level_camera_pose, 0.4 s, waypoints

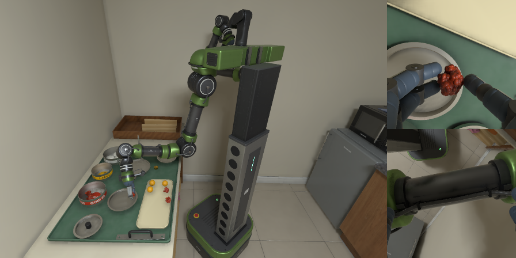R 237 183 1382, 0 100 0, -66 0 75, 126, tips 0 -75 146, 12 74 147, -12 74 147. L -303 783 703, 4 100 -5, 31 -6 -95, 25, tips 0 22 146, 12 -19 147, -12 -19 147. Base. Camera 1697, 2 48 88, 100 -3 0
R559546596500600500434500575126t500500500i500500500m500500500 L424696426504600495531494405025t500500500i500500500m500500500 B500500500

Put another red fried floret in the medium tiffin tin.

L378691432500600499477499403010t500496499i500503499m500503499
